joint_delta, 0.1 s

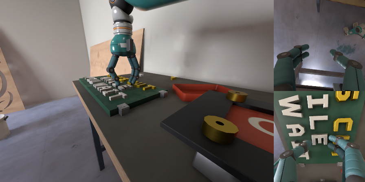R joints 121 5 -72 55 89 -92 106, 484 187 49, 0 1 -100, 86 -52 -1, 45, tips 0 -29 145, 12 33 147, -12 31 147. L joints 81 143 -76 98 -58 78 -139, 252 637 152, 0 0 -100, -43 -90 0, 56, tips 0 37 145, 12 -35 147, -12 -36 146. Torso joints 385. Base. Camera 183 32 130, 88 32 -34, 34 -94 0

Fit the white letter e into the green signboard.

R509529515540509479511529t500485500i500512499m500513499 L500500500501500500501499t500500500i500499500m500500500 B500500500
